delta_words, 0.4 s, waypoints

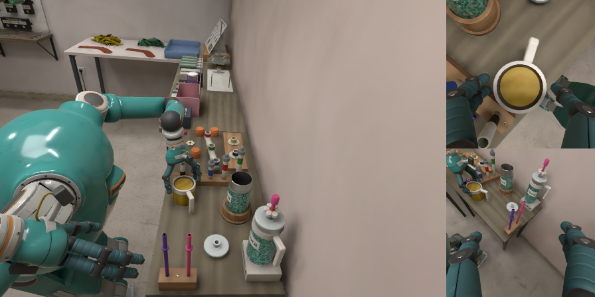R -164 413 266, 61 67 43, 72 -25 -65, 126, tips 0 -75 146, 12 74 147, -12 74 147. L -88 638 672, 20 95 -24, -75 -1 -66, 101, tips 0 60 145, 12 -59 147, -12 -59 147. Base. Camera 718, 5 57 82, 100 -9 0

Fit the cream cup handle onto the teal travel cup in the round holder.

L left 1 near 1 close 14t500494500i500508500m500508500 B500500500
